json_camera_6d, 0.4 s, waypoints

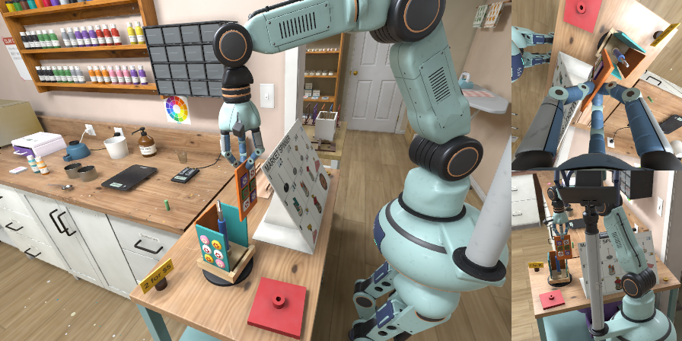R -28 -18 578, 7 87 48, -89 -17 43, 2, tips 0 -12 146, 6 4 145, -5 4 146. Base. Camera 603, -5 -87 -49
{"arm": {"position": [-0.028, -0.018, 0.578], "rotation": [-0.454, 0.459, -0.764, -0.888, -0.166, 0.428], "gripper": 0.002, "thumb": [0.000, -0.012, 0.146], "index": [0.006, 0.004, 0.145], "middle": [-0.005, 0.004, 0.146]}, "base": [0.000, 0.000, 0.000]}

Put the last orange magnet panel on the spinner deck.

{"arm": {"position": [-0.041, 0.093, 0.600], "rotation": [-0.482, 0.449, -0.752, -0.873, -0.171, 0.457], "gripper": 0.004, "thumb": [-0.001, 0.006, 0.136], "index": [-0.007, -0.008, 0.135], "middle": [0.008, -0.010, 0.135]}, "base": [0.000, 0.000, 0.000]}
